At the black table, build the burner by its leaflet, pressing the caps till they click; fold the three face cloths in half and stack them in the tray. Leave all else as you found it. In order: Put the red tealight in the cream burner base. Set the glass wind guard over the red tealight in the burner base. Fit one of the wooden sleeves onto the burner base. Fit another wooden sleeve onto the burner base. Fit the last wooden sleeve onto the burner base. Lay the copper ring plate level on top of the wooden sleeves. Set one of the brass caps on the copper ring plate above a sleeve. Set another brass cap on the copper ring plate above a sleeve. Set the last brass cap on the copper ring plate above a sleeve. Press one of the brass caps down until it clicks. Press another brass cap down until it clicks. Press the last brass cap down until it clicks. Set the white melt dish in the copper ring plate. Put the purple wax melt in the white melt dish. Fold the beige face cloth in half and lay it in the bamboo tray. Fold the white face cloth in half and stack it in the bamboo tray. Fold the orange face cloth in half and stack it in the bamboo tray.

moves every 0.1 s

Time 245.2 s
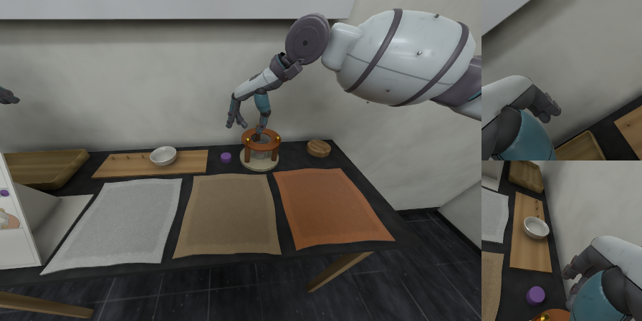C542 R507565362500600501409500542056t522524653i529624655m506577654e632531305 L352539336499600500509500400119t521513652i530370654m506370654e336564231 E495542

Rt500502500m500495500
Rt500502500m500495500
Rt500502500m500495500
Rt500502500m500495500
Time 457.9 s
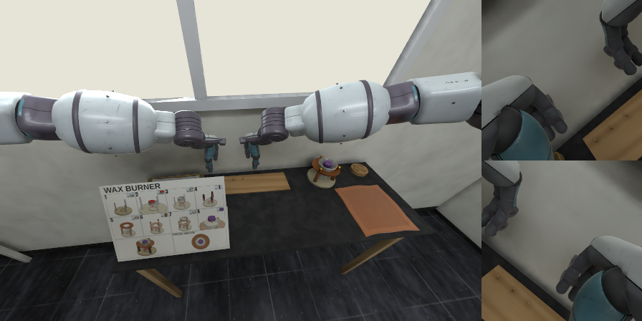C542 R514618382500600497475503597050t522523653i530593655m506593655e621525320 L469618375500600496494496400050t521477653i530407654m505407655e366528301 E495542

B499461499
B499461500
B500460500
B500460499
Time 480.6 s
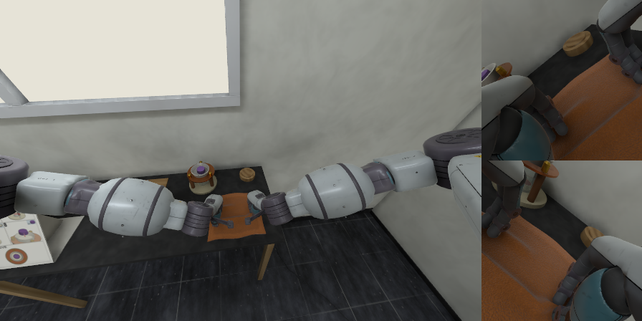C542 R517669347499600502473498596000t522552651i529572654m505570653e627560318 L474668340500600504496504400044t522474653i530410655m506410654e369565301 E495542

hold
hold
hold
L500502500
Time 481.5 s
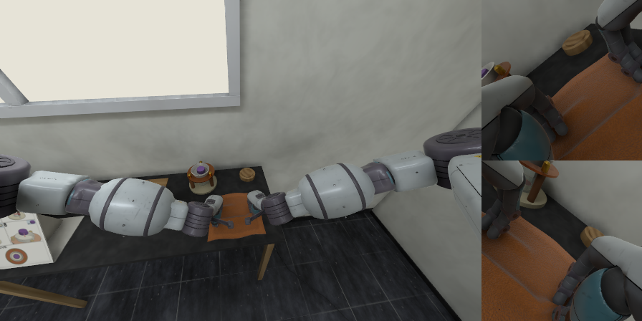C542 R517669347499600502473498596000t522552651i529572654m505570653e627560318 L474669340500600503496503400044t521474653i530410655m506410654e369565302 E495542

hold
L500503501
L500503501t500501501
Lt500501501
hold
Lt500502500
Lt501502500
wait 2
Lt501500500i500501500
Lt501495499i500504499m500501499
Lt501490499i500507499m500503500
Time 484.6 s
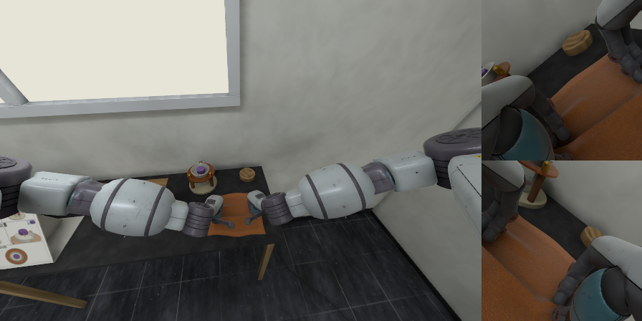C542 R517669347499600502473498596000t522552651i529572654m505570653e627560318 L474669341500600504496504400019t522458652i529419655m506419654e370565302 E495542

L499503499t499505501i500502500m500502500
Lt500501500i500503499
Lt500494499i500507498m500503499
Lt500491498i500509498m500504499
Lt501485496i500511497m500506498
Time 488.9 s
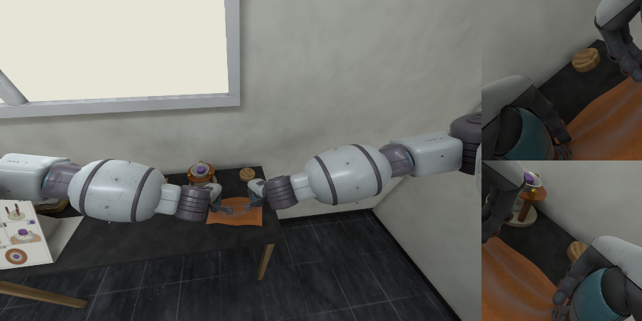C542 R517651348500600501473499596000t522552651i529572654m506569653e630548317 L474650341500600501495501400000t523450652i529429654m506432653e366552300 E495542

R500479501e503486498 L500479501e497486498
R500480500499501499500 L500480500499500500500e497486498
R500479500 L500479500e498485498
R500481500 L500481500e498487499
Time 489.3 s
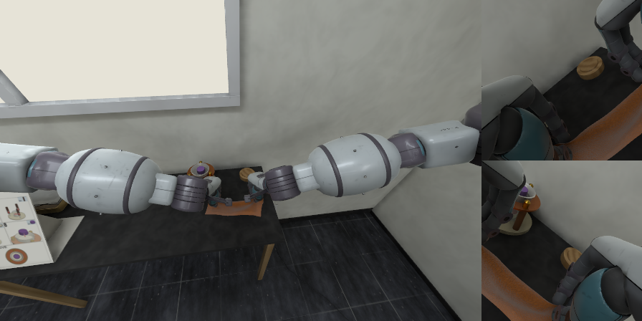C542 R517641348500600500474500597000t522552651i529572654m506569653e631542316 L474640341500600501495501400000t523450652i529429654m506432653e365546300 E495542

R500482501 L501483501499500500500
R500485500 L501485501
R500486501 L500486501
R500490500 L500489500
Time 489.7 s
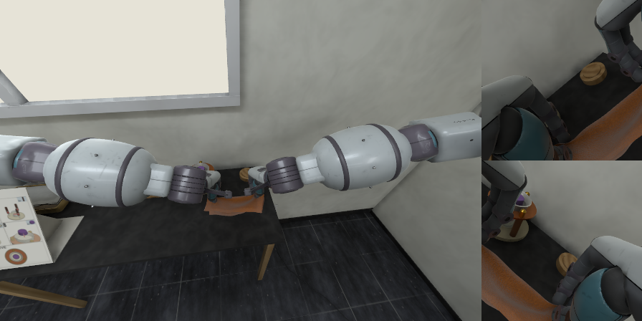C542 R517633348500600500474500597000t522552651i529572654m506569653e632538314 L474633341500600500495500400000t523450652i529429654m506432653e364542299 E495542

R500493500 L500493500
hold
hold
hold
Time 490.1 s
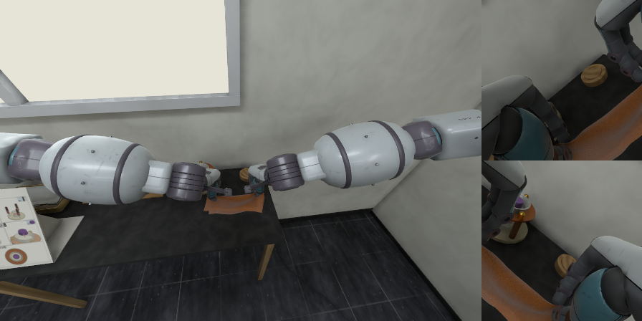C542 R517631348500600500474500597000t522552651i529572654m506569653e632537314 L474631341500600500495500400000t523450652i529429654m506432653e364541298 E495542

L500500500
hold
hold
hold
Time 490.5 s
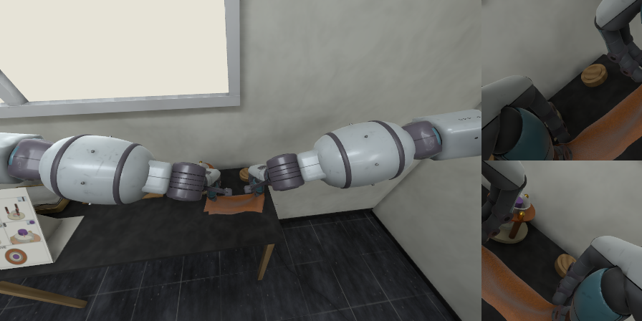C542 R517631348500600500474500597000t522552651i529572654m506569653e632537314 L474631341500600500495500400000t523450652i529429654m506432653e364541298 E495542

hold
hold
hold
hold
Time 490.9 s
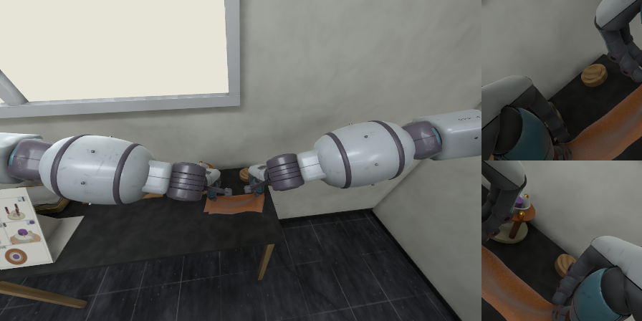C542 R517631348500600500474500597000t522552651i529572654m506569653e632537314 L474631341500600500495500400000t523450652i529429654m506432653e364541298 E495542

hold
hold
hold
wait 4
R499494502 L499494502
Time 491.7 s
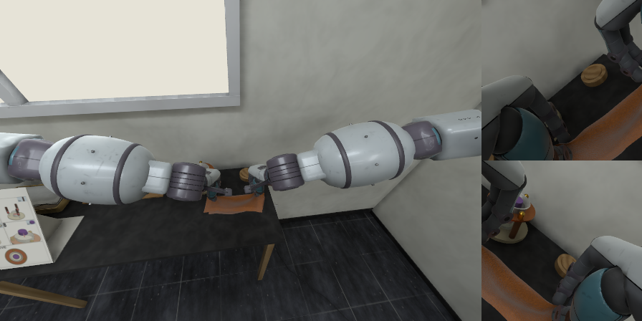C542 R517631348500600500474500597000t522552651i529572654m506569653e632537314 L474631341500600500495500400000t523450652i529429654m506432653e364541298 E495542

R498488504e498489500 L498488504e498489497
R497480506e498484500 L497480506500501500500e497483496
R496476508e498484500 L496476508e496482494
R495474508e498485500 L496474509e495484494
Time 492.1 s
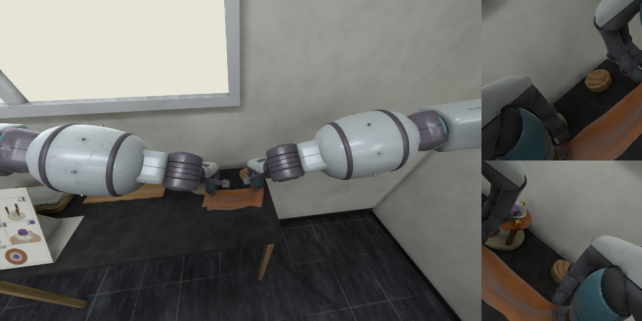C542 R516625350500600500474500597000t522552651i529572654m506569653e632532314 L473625344500600500494500400000t523450652i529429654m506432653e362535297 E495542

R495472510e498483499 L496472510e496483493
R495477511e497486500 L496476511e497486495
R495478513e496487501 L496478514e497487495
R495482515e495489502 L495482516e498489496
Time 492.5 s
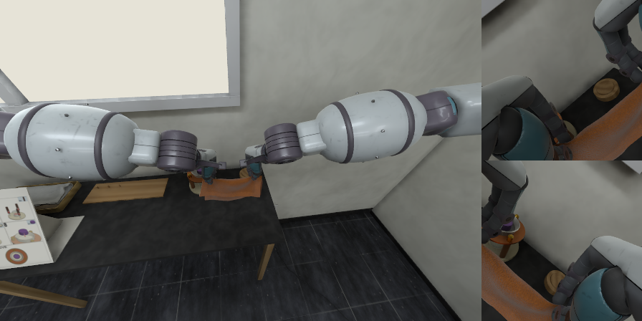C542 R514613356500600500474501597000t522552651i529572654m506569653e630525315 L471613349500600500494500400000t523450652i529429654m506432653e361529295 E495542

R495483519e495489502 L494483519e498490496
R494486521500501500500e493492504 L494486521e499492498
R494489522e492494505 L494489523e500494500
R494492525e492495506 L495492525e502496501
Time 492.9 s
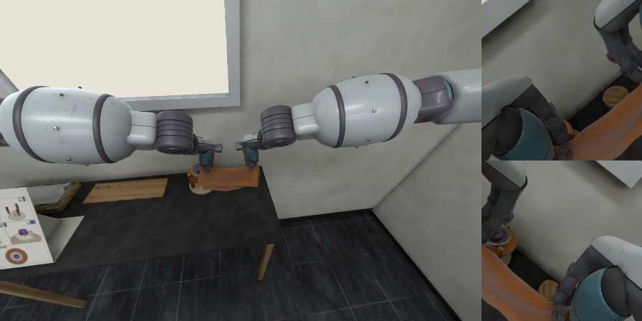C542 R511607364500600499475501597000t522552651i529572654m506569653e627521316 L469607358500600500494500400000t523450652i529429654m506432653e361525294 E495542

R494493527e491496506 L495494527500501500500e502497502
R494494528e490497507 L494495528e503498503
R494496527e490498507 L494495527e503499503
R495496524e491498506 L495495524e503499503
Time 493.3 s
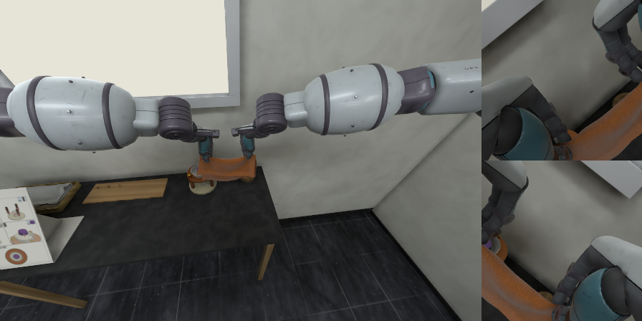C542 R509605375501600499475501597000t522552651i529572654m506569653e623520319 L466605368500600499494499400000t523450652i529429654m506432653e362524295 E495542

R495495520e492498505 L496495520e503498503
R496498514e494500504 L497498514e502500503
R498498509e497500502 L498498510501500500500e501500501
R500498505501501501500e499499500
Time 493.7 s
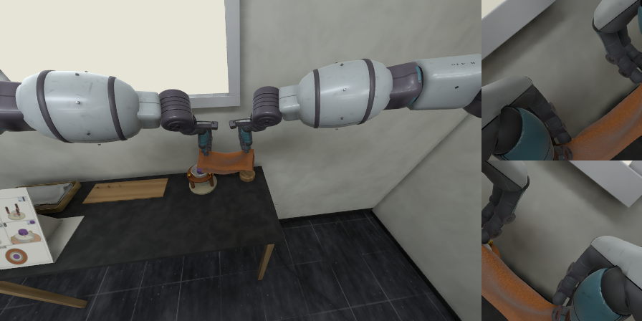C542 R507603383501600499475501597000t522552651i529572654m506569653e620520321 L465603377500600499494499400000t523450652i529429654m506432653e364524296 E495542

L499500501
R500500499
hold
hold
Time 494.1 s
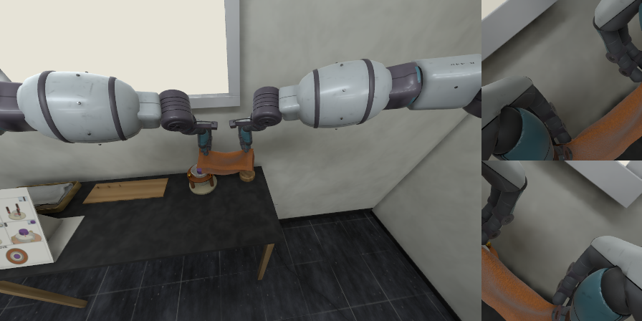C542 R507603383500600500475500597000t522552651i529572654m506569653e620519321 L464603377500600500493500400000t523450652i529429654m506432653e364524296 E495542

hold
hold
hold
hold
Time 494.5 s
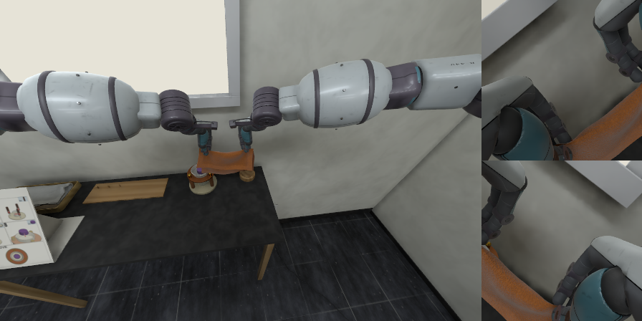C542 R507603383500600500475500597000t522552651i529572654m506569653e620519321 L464603377500600500493500400000t523450652i529429654m506432653e364524296 E495542

hold
hold
hold
hold
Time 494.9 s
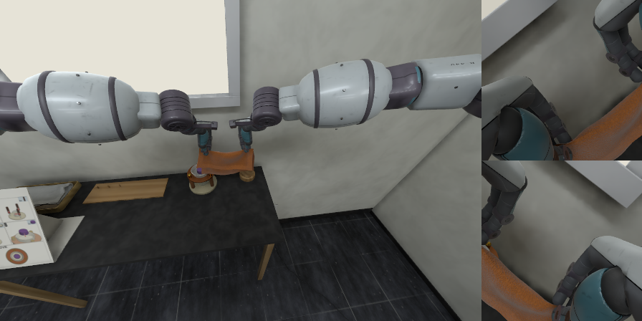C542 R507603383500600500475500597000t522552651i529572654m506569653e620520321 L464603377500600500493500400000t523450652i529429654m506432653e364524296 E495542

hold
hold
hold
hold
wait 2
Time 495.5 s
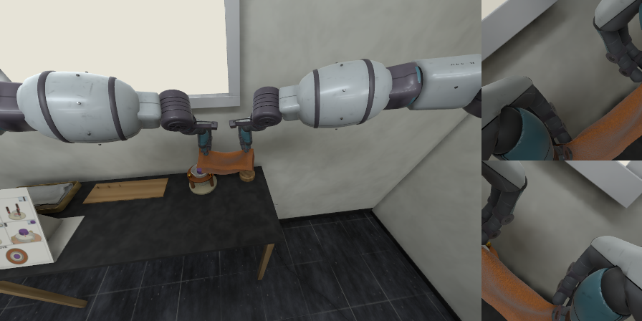C542 R507603383500600500475500597000t522552651i529572654m506569653e620520321 L464603377500600500493500400000t523450652i529429654m506432653e364524296 E495542

B500502500
B500503500
B500505500
B500507500
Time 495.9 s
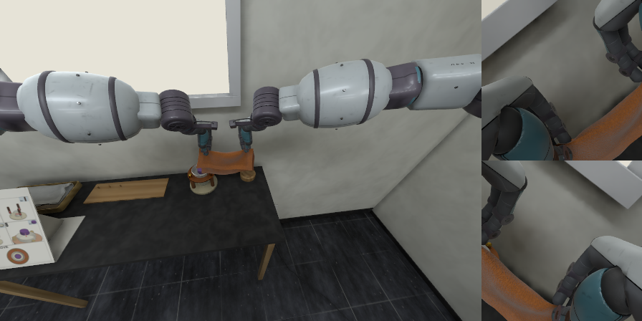C542 R507603383500600500475500597000t522552651i529572654m506569653e620520321 L464603377500600500493500400000t523450652i529429654m506432653e363524296 E495542

B500508500
B501510500
B501512500
L500500500 B500513500
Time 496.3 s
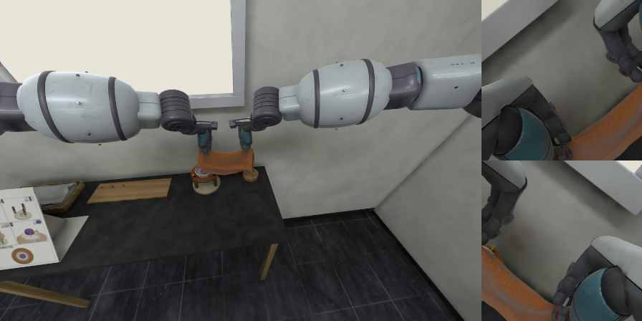C542 R507603383500600500475500597000t522552651i529572654m506569653e619519321 L464603377500600500493500400000t523450652i529429654m506432653e363524296 E495542

B500514500
B500516500
B501518500
B501519501
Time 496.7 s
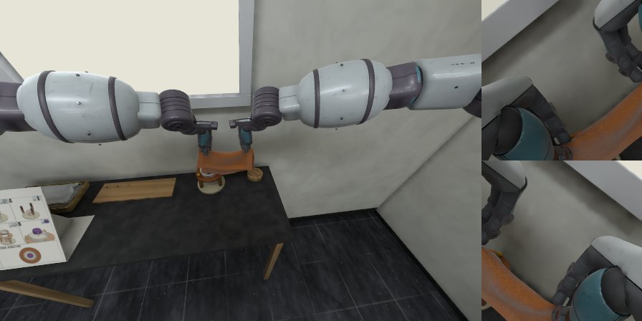C542 R507603383500600500475500597000t522552651i529572654m506569653e619520321 L464603377500600500493500400000t523450652i529429654m506432653e363524296 E495542

B500520501
B500522500
B501523500
B501524500
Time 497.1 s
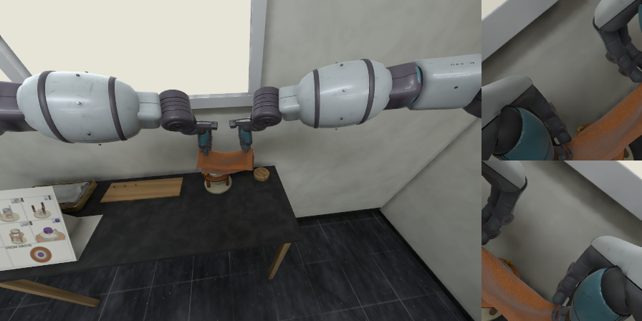C542 R507603383500600500475500597000t522552651i529572654m506569653e618519321 L464603377500600500493500400000t523450652i529429654m506432653e362524296 E495542

B501526500
B501527500
B501528501
B500530501
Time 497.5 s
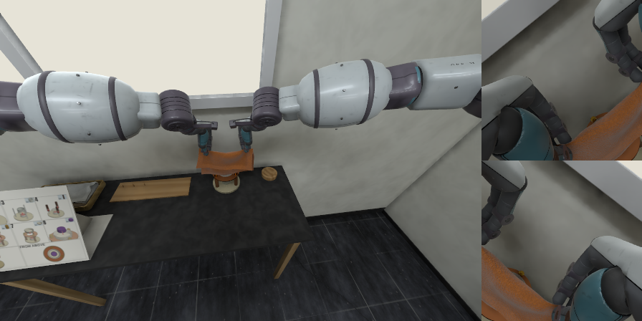C542 R507603383500600500475500597000t522552651i529572654m506569653e620519321 L464603377500600500493500400000t523450652i529429654m506432653e364524296 E495542

B500531500
B501532500
B501532500
B501533500
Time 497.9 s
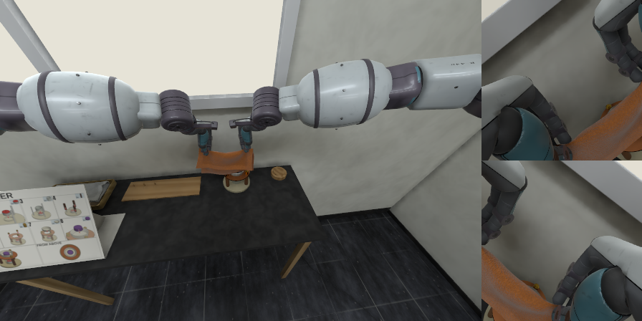C542 R507603384500600500475500597000t522552651i529572654m506569653e620519321 L464603377500600500493500400000t523450652i529429654m506432653e364524296 E495542

B501535500
B501536501
B501536501
B501537501
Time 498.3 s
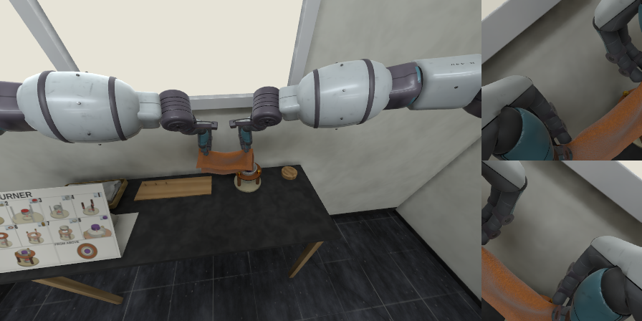C542 R507603383500600500475500597000t522552651i529572654m506569653e620519321 L464603377500600500493500400000t523450652i529429654m506432653e364524296 E495542

B501538500
B501538500
B501539500
B501539501
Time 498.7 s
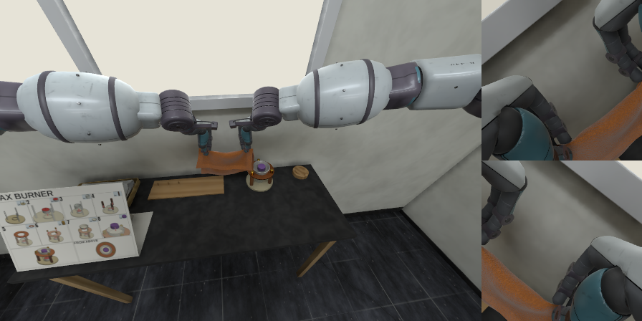C542 R507603383500600500475500597000t522552651i529572654m506569653e620519321 L464603377500600500493500400000t523450652i529429654m506432653e363524296 E495542

B501540501
B501540500
B501541500
B501541500
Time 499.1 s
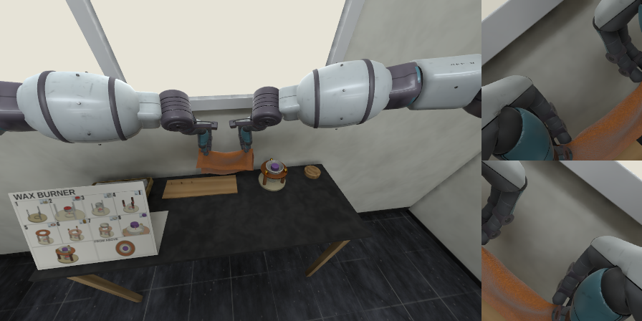C542 R507603383500600500475500597000t522552651i529572654m506569653e620519321 L464603377500600500493500400000t523450652i529429654m506432653e364524296 E495542

B501541501
B501541501
B501541500
B501541500
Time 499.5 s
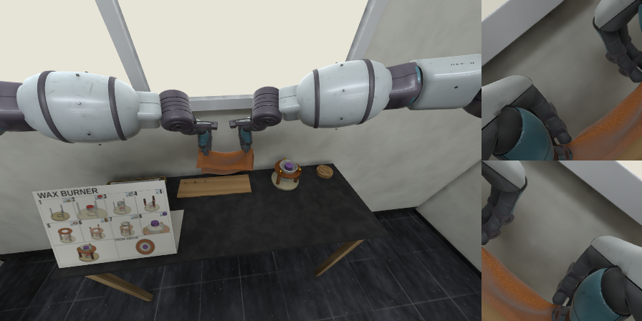C542 R507603383500600500475500597000t522552651i529572654m506569653e620519321 L464603377500600500493500400000t523450652i529429654m506432653e364524296 E495542

B501541500
B502541501
B502541501
B501541500
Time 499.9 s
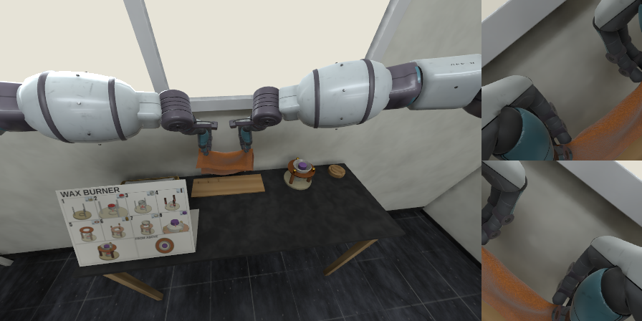C542 R507603383500600500475500597000t522552651i529572654m506569653e620519321 L464603377500600500493500400000t523450652i529429654m506432653e364524296 E495542

B501540500
B501540500
B501539501
B501539501
